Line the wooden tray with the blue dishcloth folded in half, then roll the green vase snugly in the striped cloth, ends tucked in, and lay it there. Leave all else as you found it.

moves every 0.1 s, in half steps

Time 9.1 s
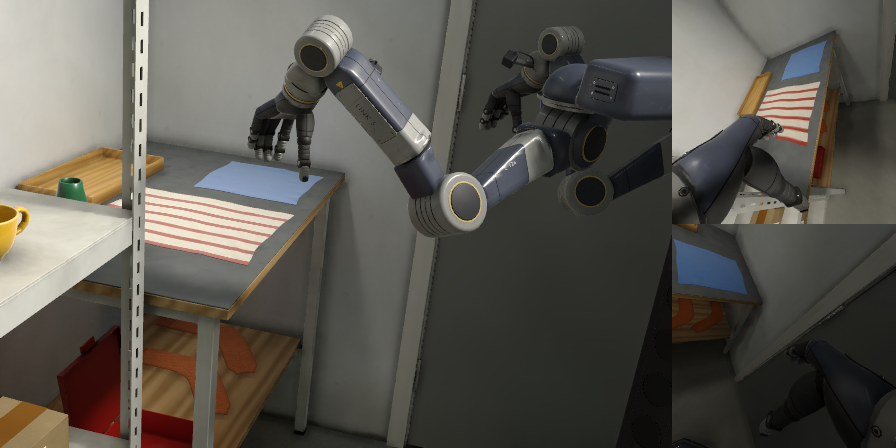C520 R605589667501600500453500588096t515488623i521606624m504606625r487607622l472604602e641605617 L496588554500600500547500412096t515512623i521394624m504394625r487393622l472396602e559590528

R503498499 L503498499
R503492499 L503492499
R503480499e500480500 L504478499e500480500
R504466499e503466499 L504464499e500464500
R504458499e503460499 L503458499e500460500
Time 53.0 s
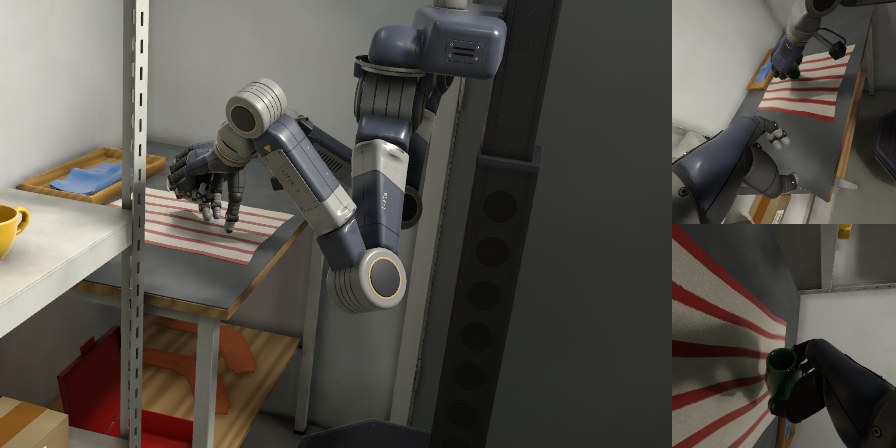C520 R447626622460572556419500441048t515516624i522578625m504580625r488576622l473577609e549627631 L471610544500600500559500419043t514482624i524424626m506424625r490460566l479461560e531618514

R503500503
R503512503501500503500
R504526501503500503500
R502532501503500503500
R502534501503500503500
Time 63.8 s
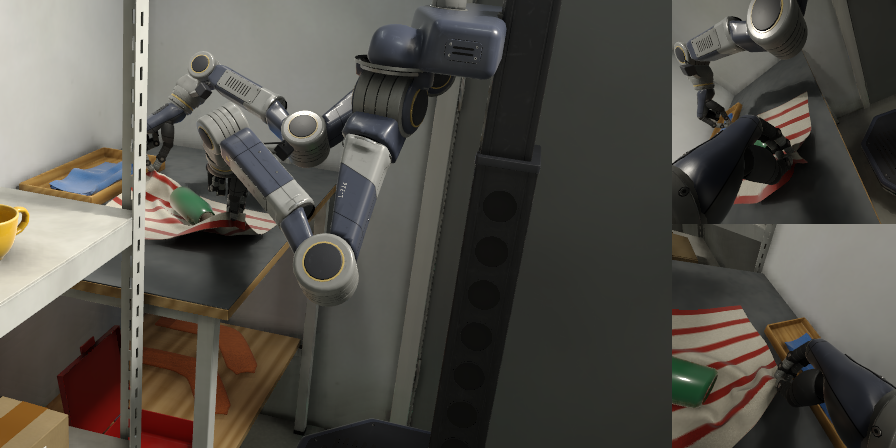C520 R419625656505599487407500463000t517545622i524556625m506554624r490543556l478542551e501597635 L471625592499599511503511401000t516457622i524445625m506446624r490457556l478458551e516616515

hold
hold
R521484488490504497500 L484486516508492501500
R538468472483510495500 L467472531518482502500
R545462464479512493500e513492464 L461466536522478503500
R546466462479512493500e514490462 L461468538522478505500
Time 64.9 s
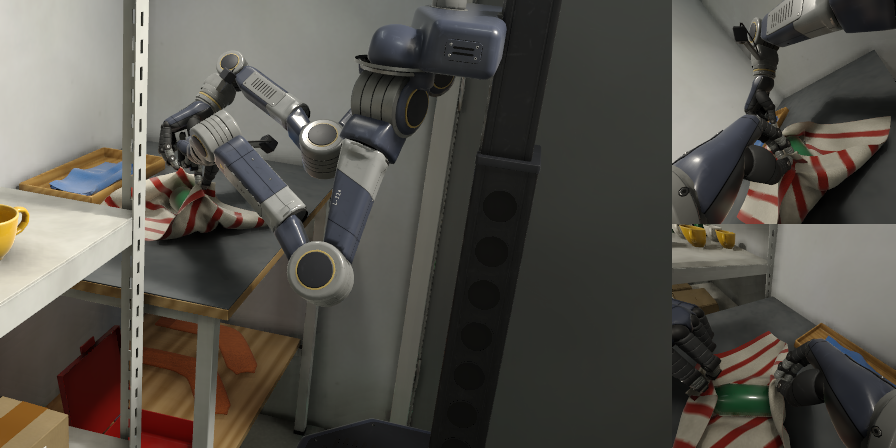C520 R436617637510591459403500474000t517546622i524556625m506554624r490543556l478542551e510597620 L453618611487591538530541414000t516457622i524445625m506446624r490457556l478458551e514623526

R528526465492500498500 L479524539507494504500
R522530469 L481528534
R519530474t500514494i498491497 L485526529
R513518485t500508497i498494498m500496498r500500502l500499501 L493514517t501490496i498506498m500504498r500501502l500501501
Rt499496500i499501499m500503500r500499503l500499503 Lt500502500i499499500m500497500r500501503l501501503
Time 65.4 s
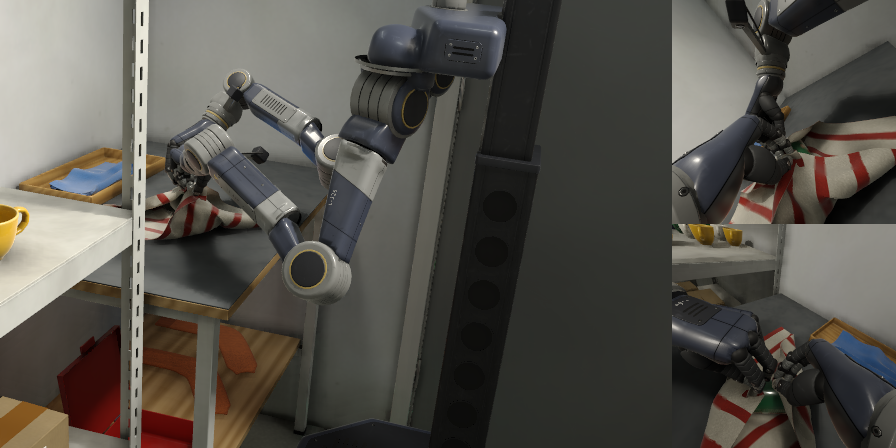C520 R442625628511589456403500475000t517546622i523556625m506554624r490542557l478541552e519602616 L448625619485590541531544416000t516457622i523445625m506446624r490458557l478459552e512624530

Rt498487502i500505500m501507501r500498508l501498506 L502500501t499510502i500494500m501492501r500502508l501503506
Rt498485503i500505501m501508502r500499505 Lt499512502i501493500m501492501r500501505l501502507
Li501494501
Rt500493501i500504501m500505501r500500502l500500502 Lt500506501i500495501m500496501r500500502
Rt500492500i500508500m500508500 Lt500510500i500492500m500492500l500500501
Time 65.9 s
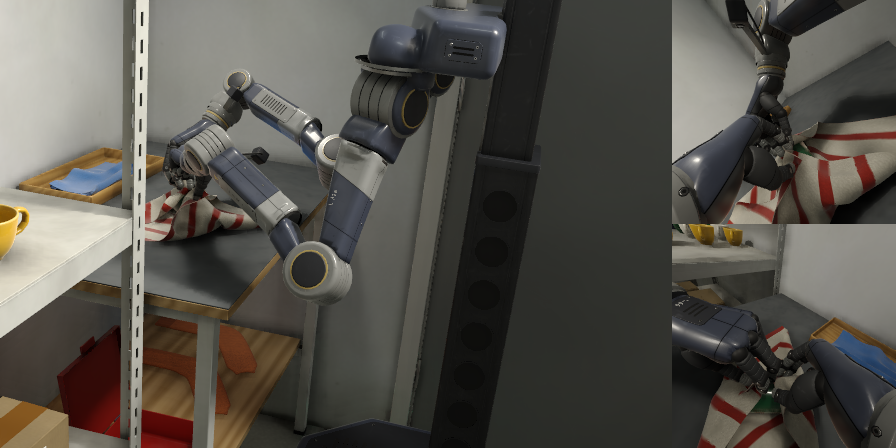C520 R442625628512589456403500474019t515530625i523563626m506564626r490541564l479539558e519602616 L448625619485590541531544416017t515468624i524436626m507437625r490459564l479461559e513624530

Rr500500502l500500502 Lt501511500i500494500r500500502
Rr500500502 Lt501511500i500496500
Lt501509501r500501501
Lt501508501r500501501
hold
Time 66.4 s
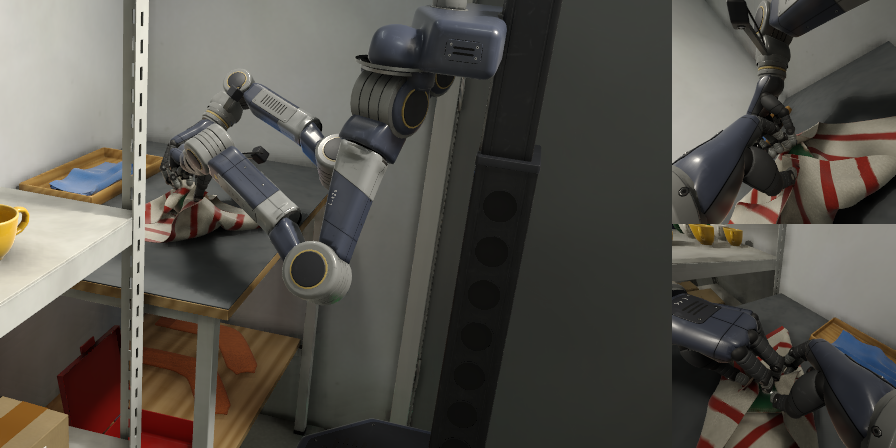C520 R442625629512589456403500474030t515524625i523570626m507570626r490541566l479539559e519602616 L448624619484590541531544416029t515475623i524431625m507430625r490460566l479461559e513624530

Lt501508502
R501492503 L504496501t500505501i500501500
R498462506e482478496 L508466501498498499500t500498500i500503499m499502499r500500499l500500499
R491432514504502501500e467462498 L518438502496498499500t501494499i500504499m499503499r500500498l500500498
R475434532511506506500 L549442518483494493500t500495500i500501500m500501500
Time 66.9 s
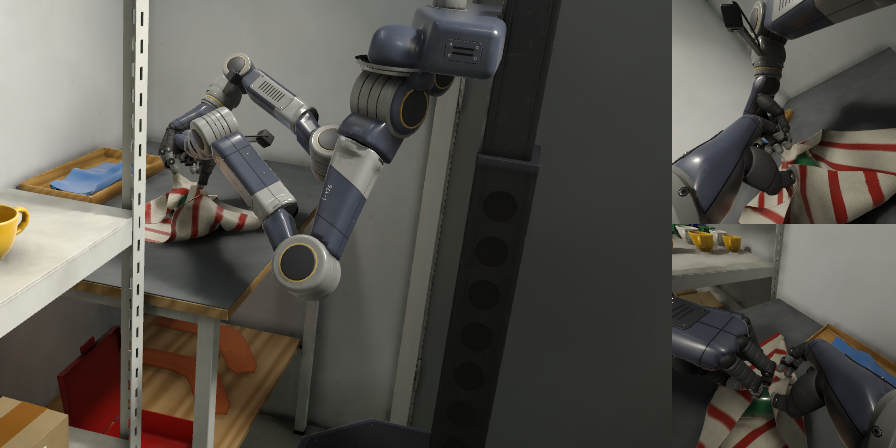C520 R441617630511590457403500475030t515524625i523570626m507570626r490541566l479539559e515598616 L449617619485591539532542415027t515474624i524434625m506432624r490460565l478461558e508622528

R461454550516508509500 L578466538471488486500t500503501i500495501m500496501r500500501l501500500
R455472561520510510500 L589488549467484485500t499509501i500491501m500492501l501500502
R453484563522510511500 L587508555467482485500t500506500i500494500m500496500
R457494556518506510500 L572536557473486487500t500506500i500495500m500495500l500500501
R465498552516504509500 L556560556478492489500i500497500
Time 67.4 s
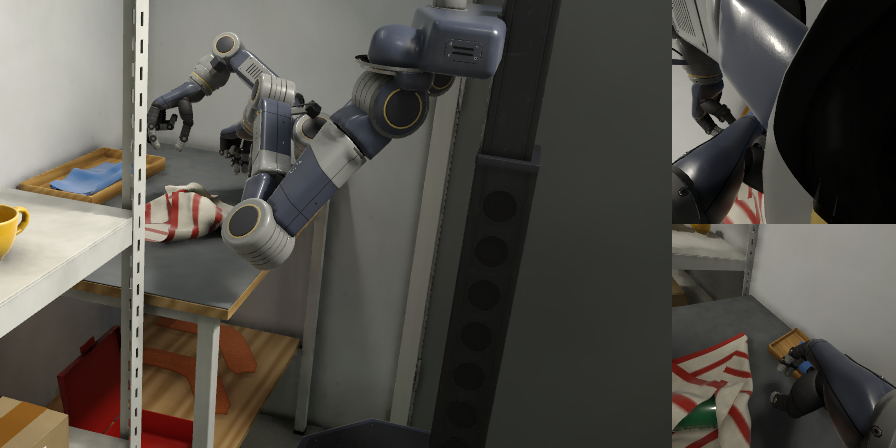C520 R428610646500596473402495482030t515524625i523570626m507570626r490541566l479539559e506595623 L471617631494599511548512413039t515480624i524426625m506426625r490460566l479461560e488614538

R471500545514502509500e483496520 L537556541486494491500
R478502537510502507500e486496517 L517528520
R489502522507502504500e493498510
Re499500504
R502498501
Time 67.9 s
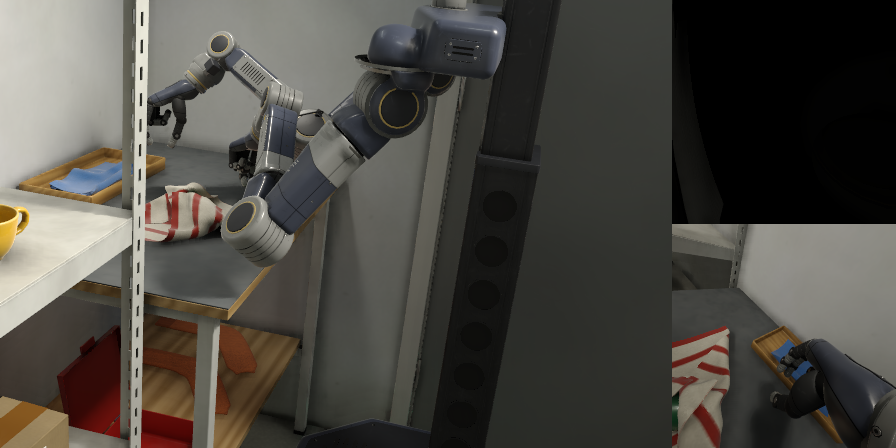C520 R422611654495598482402492483030t515524625i523570626m507570626r490541566l479539559e503594627 L475625636497600504550505414044t515482624i524424626m506423625r490460566l479461560e487615544

R502498501499500502500
hold
hold
hold
Re500520521
R502498501e502540540
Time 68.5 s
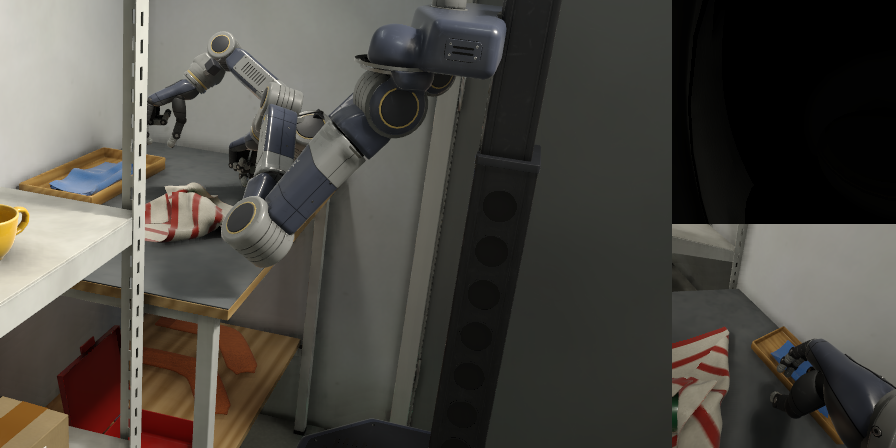C520 R422610654494598481402491483030t515524625i523570626m507570626r490541566l479539559e504596628 L475625636497600505550505414044t515483624i524424626m506423625r490460566l479461560e487615544

Re504544547 L504500501
Re506538548
Re505534550
Re504532552
Re504528552
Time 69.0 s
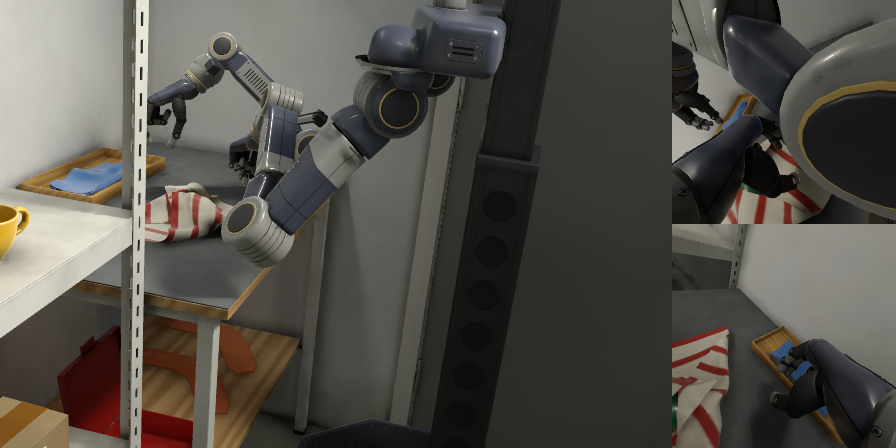C520 R422610654494598482402491483030t515524625i523570626m507570626r490541566l479539559e505607642 L476625636497600505550505414044t515483624i524424626m506423625r490460566l479461560e487615544

Re504522552
R503498499e504518552
Re504516552
hold
hold
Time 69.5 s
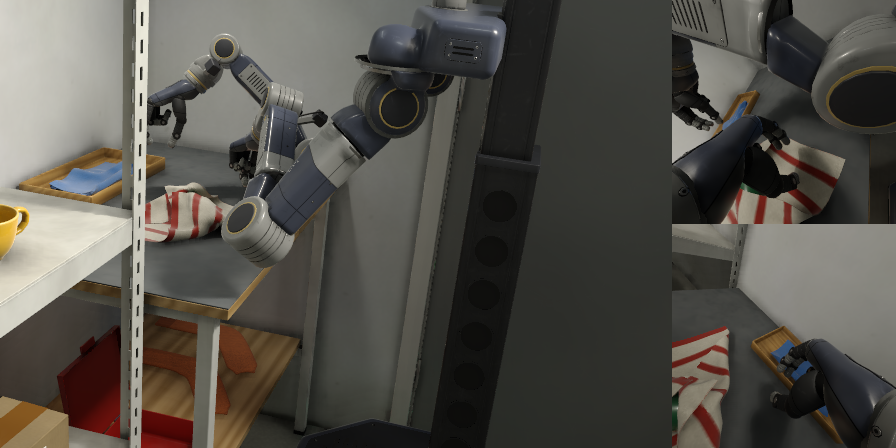C520 R422611654495598482402491483030t515524625i523570626m507570626r490541566l479539559e507612654 L476625636497600505550505414044t515483624i524424626m506423625r490460566l479461560e487615544

Re499500508
hold
hold
L510516501498500499500
L520536504496500499500e511510497
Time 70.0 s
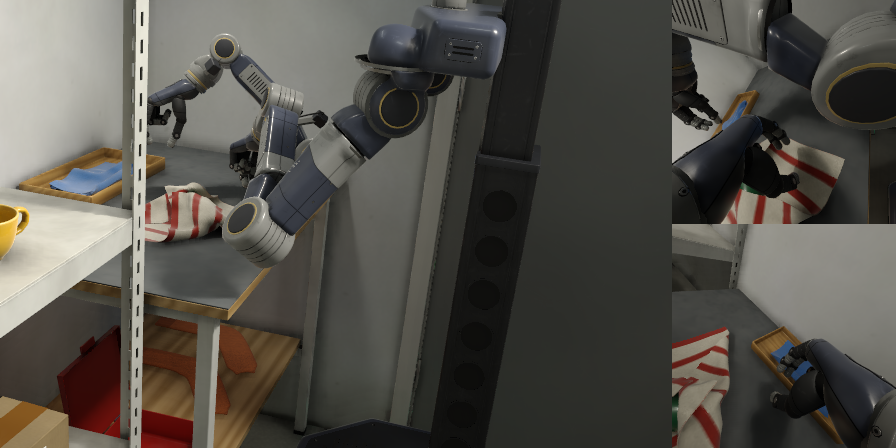C520 R422610654494598481402491483030t515524625i523570626m507570626r490541566l479539559e507612655 L476626636498600504550505414044t515483624i524424626m506423625r490460566l479461560e488616544

L523542505495498496500
L522540505
L518538504498500499500
L512536502498500499500
L506532500
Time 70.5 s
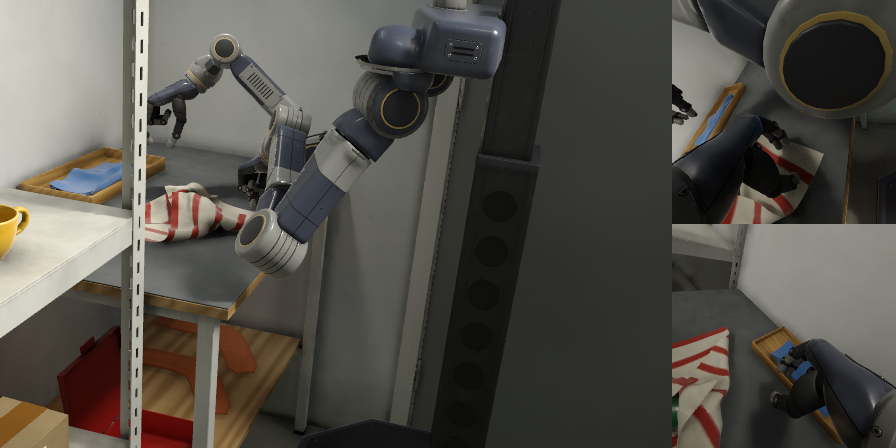C520 R422610654494598481402491483030t515524625i523570626m507570626r490541566l479539559e507612655 L481638637500600501551501414044t515483624i524424626m506423625r490460566l479461560e493620543

L503526499
L502514501
Lt500496500i500504500m500504500
Lt501494500i500503500m500502500
Lt502485498i499507499m500506499r500500498l500499498
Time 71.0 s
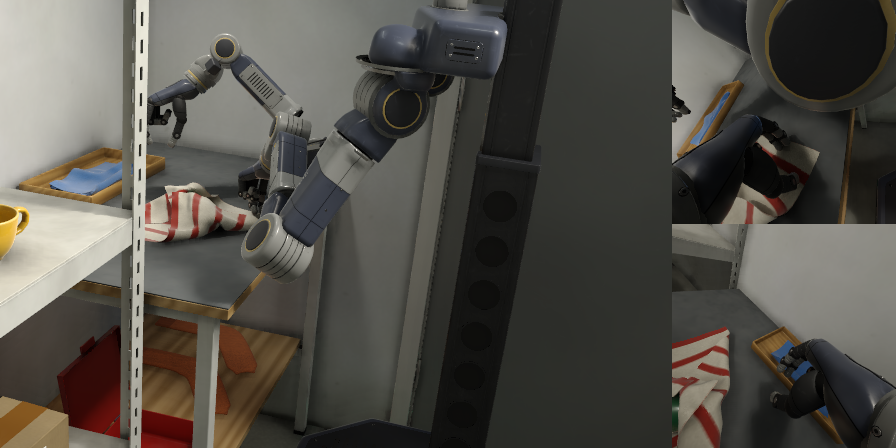C520 R422610654494598481402491483030t515524625i523570626m507570626r490541566l479539559e507612655 L481640637500600501551501414042t514483624i524425625m506425625r490460566l479461560e495621543

Lt502476495i499511498m500509497r500500497l501500497
Lt502478494i499511497m500510497r500500497l501500497
Lt501485496i499510498m500509498r500500497l501500497
L503506499498500499500i500507499m500506499r500500497
Lt500499501i500503501m500503501r500500497l500500498
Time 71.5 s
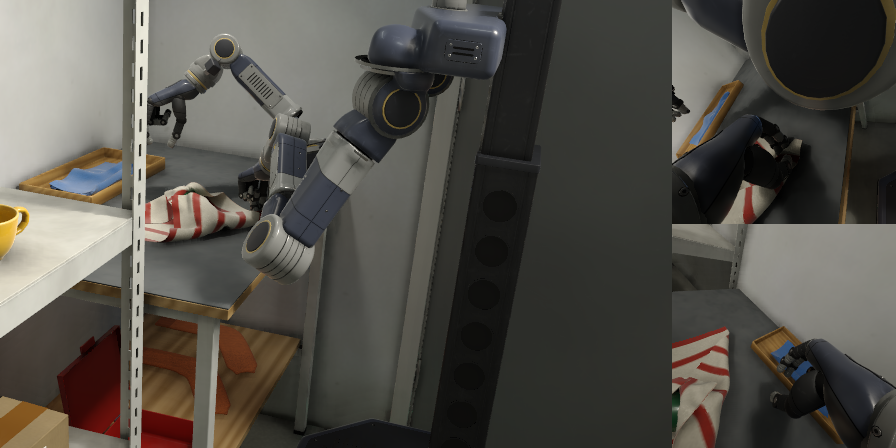C520 R422610654494598481402491483030t515524625i523570626m507570626r490541566l479539559e507612655 L481641638500600501551501414002t517456619i522440622m506438622r490460561l479461555e496621542

Lt500504502m500500501r500500497l500500498
Lt500502502i500500501m500501501l500499498
Li500501501r500499497l500499498
Lt499502501i501500501
Lt499504502i501499502m500500501l500499499
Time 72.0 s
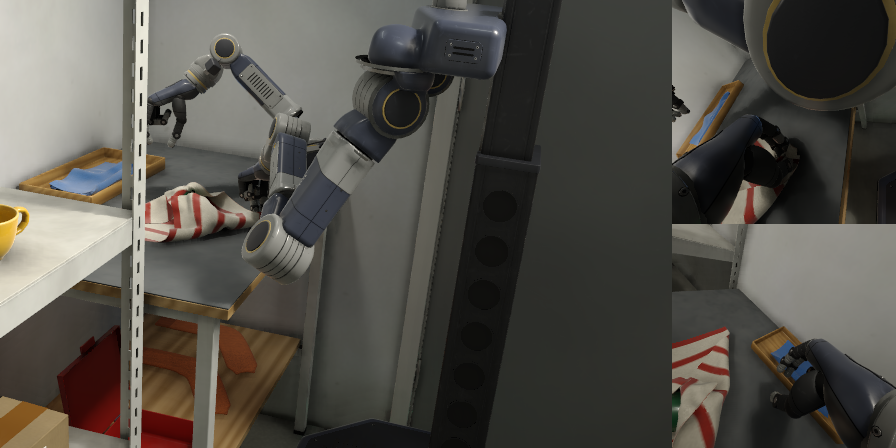C520 R422610654494598481402491483030t515524625i523570626m507570626r490541566l479539559e507612655 L481641638500600501551501414002t516458621i523442623m506440623r491459557l479460552e496621543

Lt499502501i500499501r499498500
L503502497t500494498i500503500m500504499l500499500
L503498497t501486494i499507498m500508497
L503494499r500499499
L502492501t502488496i499507498l500500499
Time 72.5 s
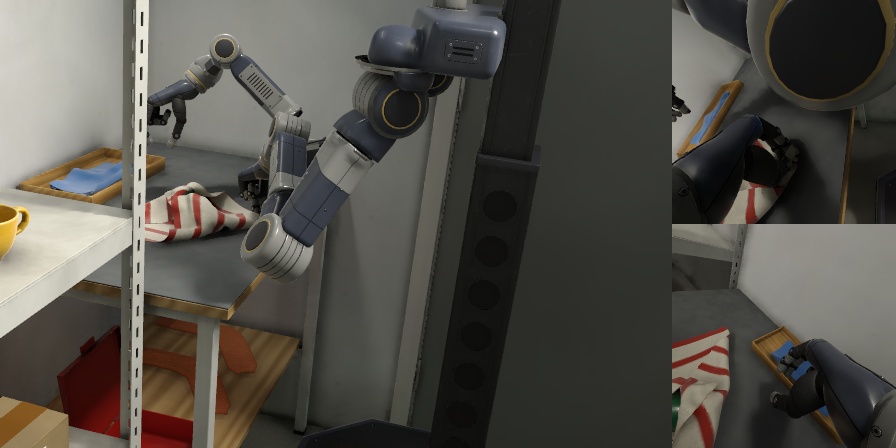C520 R422611654494598481402491483030t515524625i523570626m507570626r490541566l479539559e507612655 L481640637500600501551501414000t515456620i523443624m506444622r490457557l478459552e495621543

Lm499504499
L500494500i499508497m499505498
L497478497t502488495i498509497m500506498
L490460493t502487495i498510497m500506498
L483456488
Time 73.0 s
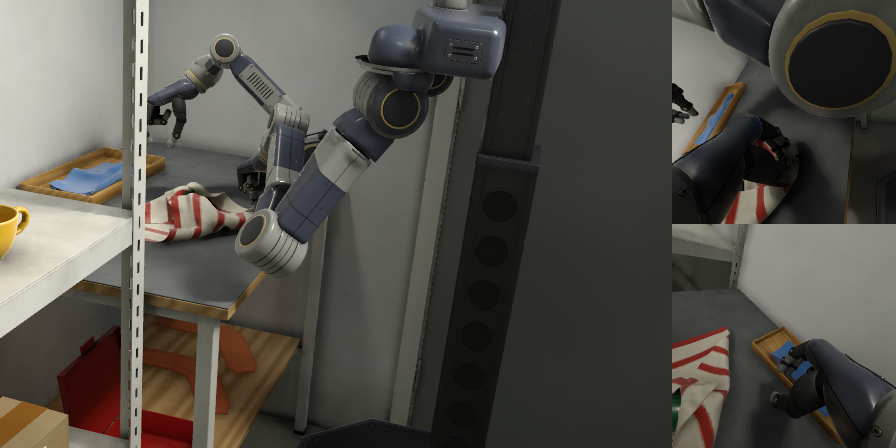C520 R422610654494598481402491483030t515524625i523570626m507570626r490541566l479539559e507612655 L480635637500600501551501414000t515456621i523443625m506445623r490457556l478459551e492619544

L477456486m500506497e470474497
L475458488t502486494i498511496m500507497
L476464488
L487478494
Lt502485494m499507497
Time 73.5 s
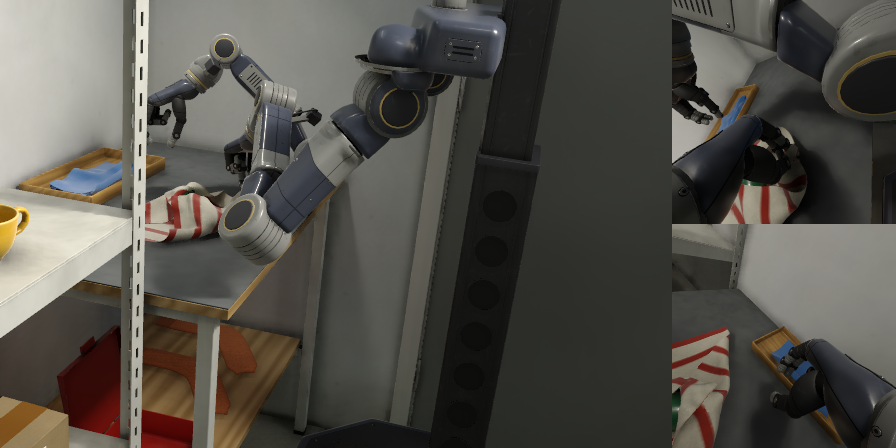C520 R422610654494598481402491483030t515524625i523570626m507570626r490541566l479539559e507612655 L474625633500600501551501414000t516456622i523443625m506445623r490457556l478459551e486613543

hold
L503500499
L497496497i498512496
L471484491m500508496
L444470484
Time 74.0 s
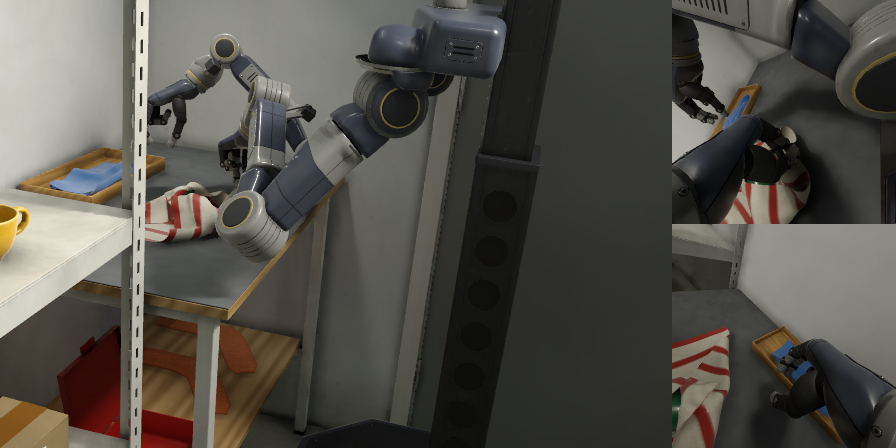C520 R422610654494598481402491483030t515524625i523570626m507570626r490541566l479539559e507612655 L469623632500600500551500414000t516456622i524443626m506445624r490457556l478459551e485612543

L431462478t502484493
L426462474
L423472471e479470481
L422484469e486476479
L425500466e500488479
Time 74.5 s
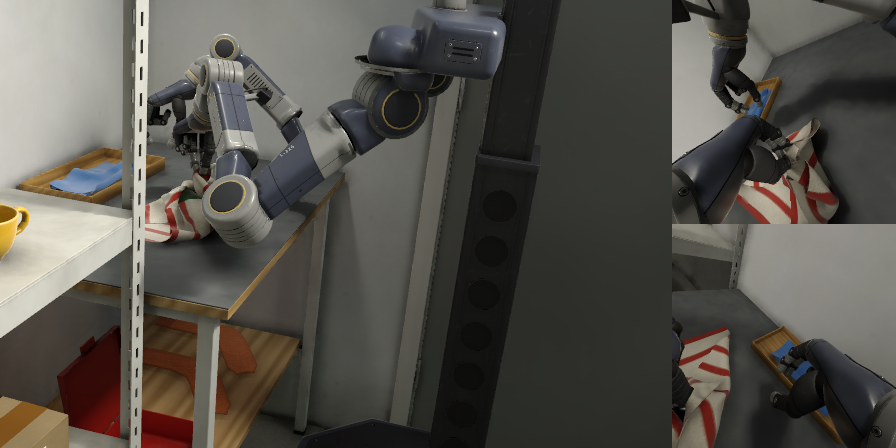C520 R422610654494598481402491483030t515524625i523570626m507570626r490541566l479539559e507612655 L447616624500600500551500414000t516456622i524443626m507445624r490457556l478459551e479605538

L432518464e508498482
L443534467
L456544473
L468548481
L477548486
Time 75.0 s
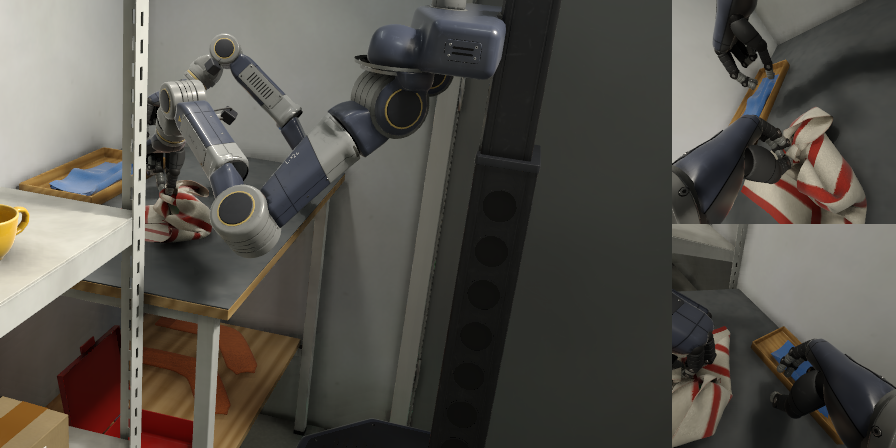C520 R422610654494598481402491483030t515524625i523570626m507570626r490541566l479539559e507612655 L434627617500600500551500414000t516456622i524443626m507445624r490457556l478459551e483607534

L483548488
L487546489
L494528494t501492496i498506497m499503498r500501502l501500501
L499508497t500507500i499496499m500494500r500503504l501501503
Lt499517502i500489500m500487501r500502506l501502507
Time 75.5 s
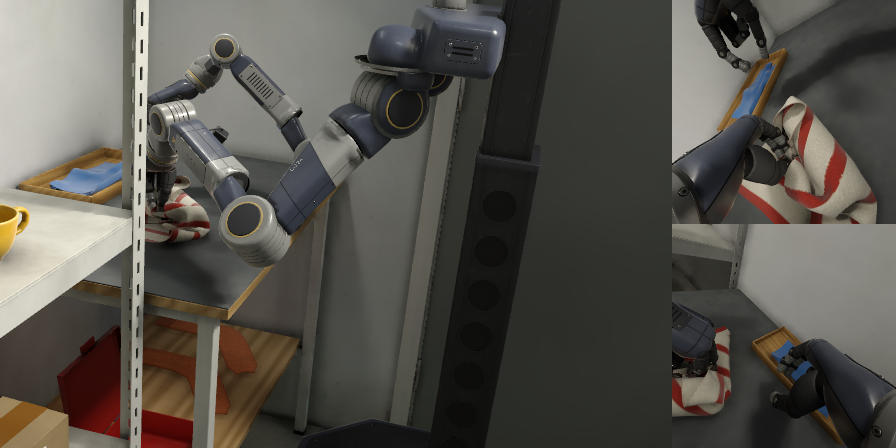C520 R422610654494598481402491483030t515524625i523570626m507570626r490541566l479539559e507612655 L431635615500600500551500414002t516459622i523442625m506442623r490459559l479460553e487611534

Lt499519503i501488501m500487502l500501504
Lr500500503
Lt500505501i500497500r500500502l500500502
Lr500500502
Lr500500502
Lr500500502l500500501
Ll500500501
hold
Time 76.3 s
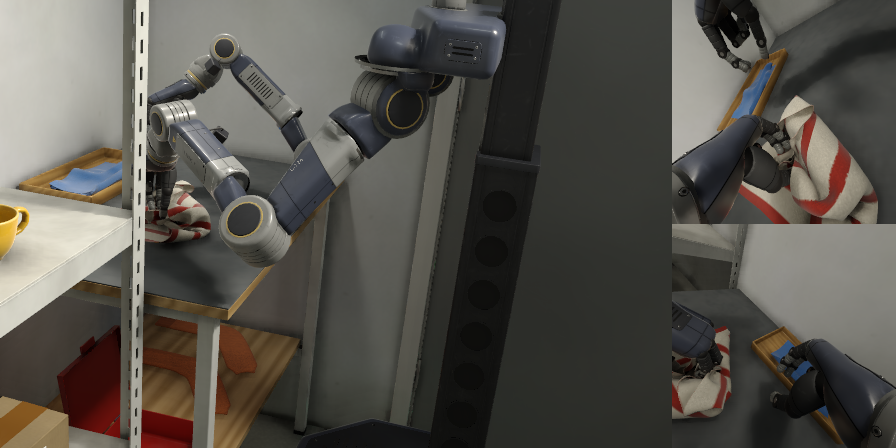C520 R422610654494598481402491483030t515524625i523570626m507570626r490541566l479539559e507612655 L431635615500600500551500414029t515475625i524431625m506431625r490460566l478461559e487611534

L502492501
L501464498
R506500500499498502500 L501434492e473466492
R523502495498496508500 L514422475e481468479
R542504488496494513500 L532426458e499480470
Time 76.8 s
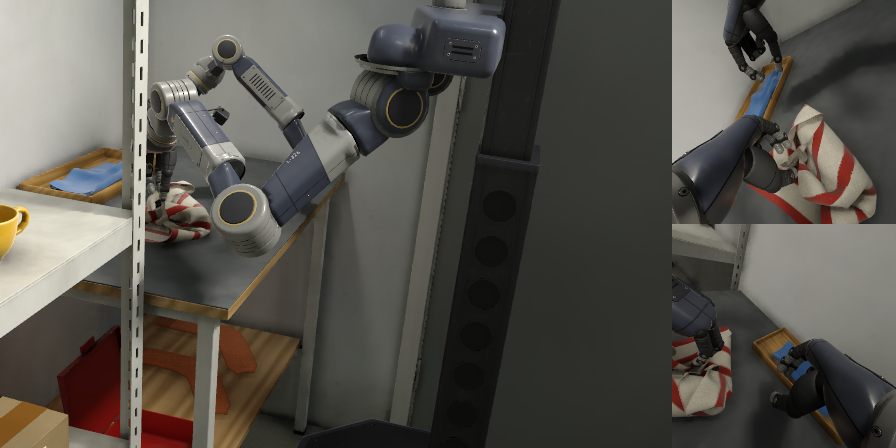C520 R423611654493598481402490482030t515524625i523570626m507570626r490541566l479539559e509614655 L431625613500600500551500414029t515475625i524431625m506431625r490460566l478461559e483606531

R556504482496490520500 L551440447m500501500e516494463
R564508478495488522500 L558454437500502500500e530502459
R569518467495484523500 L558466428500504500500e541510456
R570524459496482526500 L558474424502504501500e551516458
R572530452498478525500 L555482421502506501500
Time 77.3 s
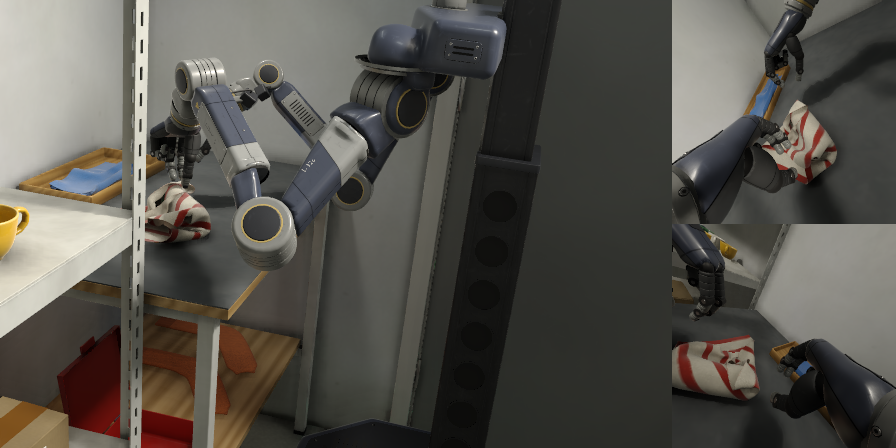C520 R440615645474593475410467470030t515524625i523570626m507570626r490541566l479539559e530628654 L446610594498600502550502413028t515475625i524431625m506432625r490460566l478461559e493607520

R573534448498476525500 L553488420502508501500
R569534448498476525500 L549490425502510501500
R561528454498478520500 L542492434502508501500
R536516474498488512500 L525496462503504499500
L507498490501502498500
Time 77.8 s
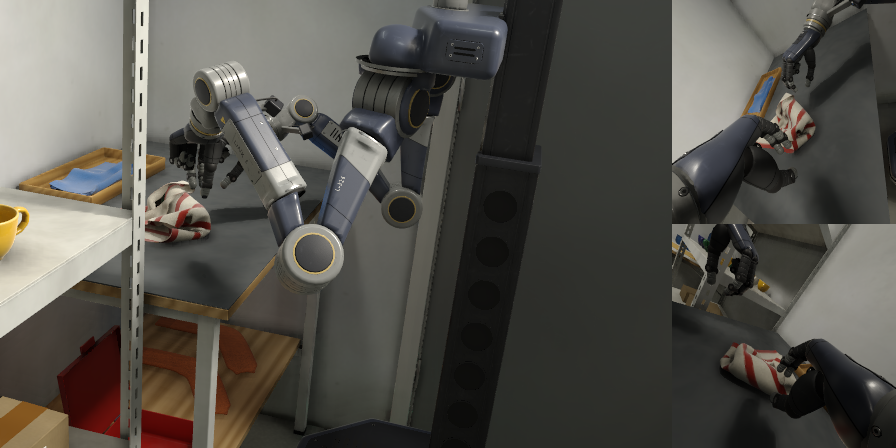C520 R456622633461587468426450455030t515524625i523570626m507570626r490541566l479539559e557634659 L458608576497600505544506410028t515475625i524431625m506432625r490460566l478461559e509612514

L500500500
hold
hold
hold
hold
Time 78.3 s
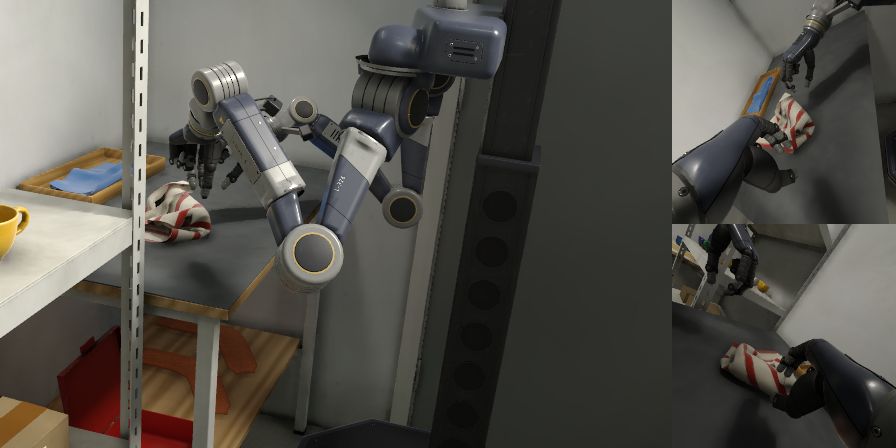C520 R456622633462586468426450455030t515524625i523570626m507570626r490541566l479539559e557634659 L457608575498600504544505410028t515475625i524431625m506432625r490460566l478461559e508612514

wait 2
R504500501t504502500i501504500
Rt527513498i502523500m500512503r500498505l500500501
Rt547534486i503546492m500543501r498509534l499500516 L504498499
Rt546552469i502562475m499561492r494551553l492521540
Rt520560457i501546475m498561479r493595530l483565536
